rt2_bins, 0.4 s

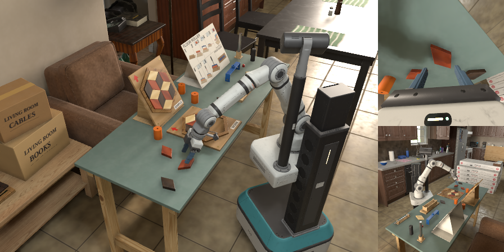R 22 634 59, 9 40 -91, -99 17 -2, 68. Base. Camera -1179 1068 1179, 75 -28 -60, -35 -94 0

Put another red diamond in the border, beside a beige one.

0 126 129 123 128 128 128 97 128 128 128
